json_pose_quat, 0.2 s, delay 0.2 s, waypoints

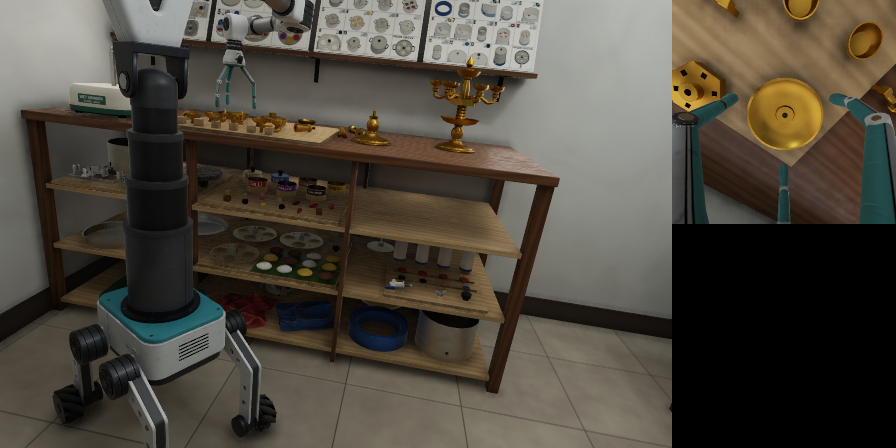R 487 -601 870, 0 0 -100, 78 62 0, 154, tips 0 -84 199, 72 42 200, -72 42 200. Base. Camera -949 508 1016, 58 -75 -33, -77 -63 10
{"arm": {"position": [0.487, -0.601, 0.870], "rotation": [0.001, 0.435, 0.901, -0.001], "gripper": 0.154, "thumb": [0.000, -0.084, 0.199], "index": [0.072, 0.042, 0.200], "middle": [-0.072, 0.042, 0.200]}, "base": [0.000, 0.000, 0.000]}

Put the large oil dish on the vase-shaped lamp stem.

{"arm": {"position": [0.487, -0.601, 0.830], "rotation": [0.001, 0.438, 0.899, 0.000], "gripper": 0.155, "middle": [-0.073, 0.042, 0.200]}}
